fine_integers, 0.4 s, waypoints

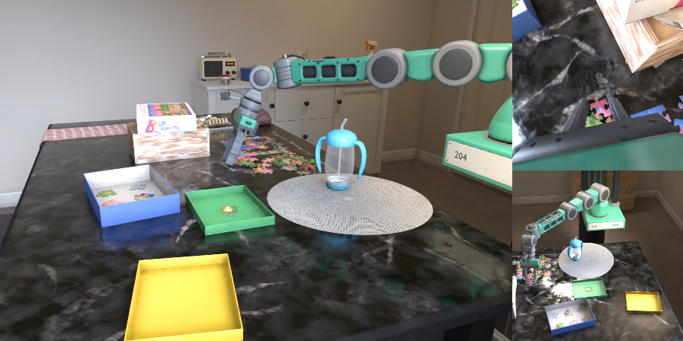R 599 -528 16, 39 -5 -92, -14 -99 0, 42. Camera 961 669 389, -34 -89 -31, -94 35 1
59902,-52837,1575,30446,-2065,6199,4207

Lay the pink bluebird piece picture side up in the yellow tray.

59819,-52986,1365,30377,-2062,6175,3617
